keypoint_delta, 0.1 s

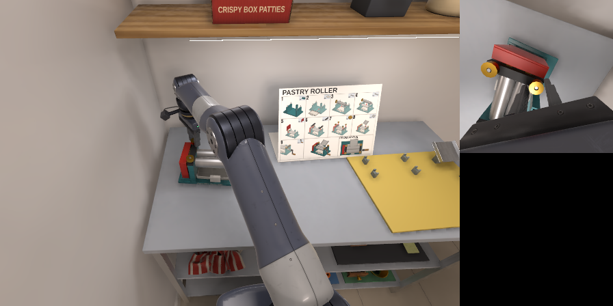R -134 582 628, 0 100 0, -58 0 81, 33. Base. Head -3 46. Camera 718, 0 72 69, 100 0 0

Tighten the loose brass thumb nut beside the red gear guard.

R500500499515501520484500484 B500500500
